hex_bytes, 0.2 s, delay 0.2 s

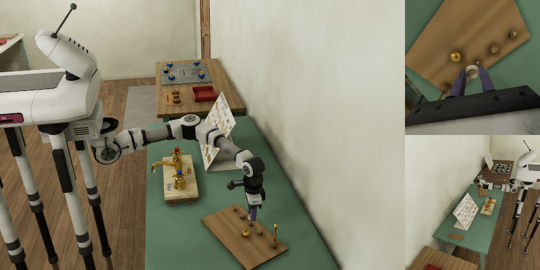R 169 949 1107, 2 100 0, -6 0 100, 30. Base. Camera 1027, -1 47 88, 100 3 0

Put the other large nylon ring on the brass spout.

9679DD76B8098007F7CEB800800800
